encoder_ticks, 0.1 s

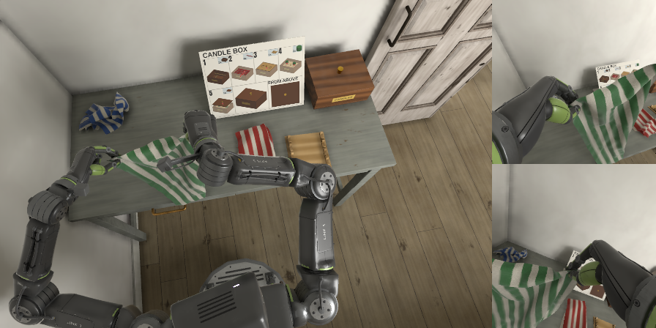R joints 112 12 -61 89 55 -95 74, 521 38 1298, 39 26 -88, 92 -5 39, 0, tips 12 41 125, 24 47 124, 9 54 125, -10 43 56, -22 42 51. L joints 94 69 -54 105 91 -67 49, 505 265 1224, 26 -56 -79, -96 -6 -27, 0, tips 16 -43 122, 24 -55 124, 6 -53 124, -10 -43 56, -22 -42 51. Torso joints 381. Base. Camera 104 -56 2052, 36 -5 -93, -17 -98 -2
3322,2185,1355,3057,2671,964,2889,0,12,41,125,24,47,124,9,54,125,-10,43,56,-22,42,51,3116,2837,1435,3238,3083,1291,2611,0,16,-43,122,24,-55,124,6,-53,124,-10,-43,56,-22,-42,51,381,0,0,2048

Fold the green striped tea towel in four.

3346,2206,1341,3066,2694,956,2890,0,18,69,112,19,36,119,5,41,119,-10,43,56,-21,41,52,3184,2787,1431,3222,3030,1211,2626,0,18,-62,113,22,-46,120,5,-44,119,-11,-44,55,-22,-42,51,381,0,0,2048
